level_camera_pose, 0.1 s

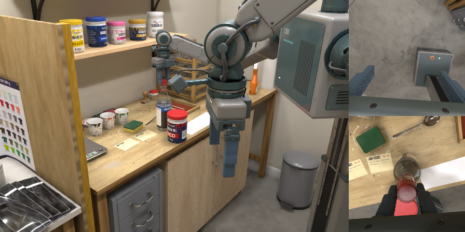R -51 447 1486, 0 100 0, 76 0 65, 33. L 91 300 523, 0 100 0, -9 0 100, 110. Camera 1511, 0 39 92, 100 -1 0
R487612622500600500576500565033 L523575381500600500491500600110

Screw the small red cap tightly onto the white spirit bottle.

R487612621501600499576500565000
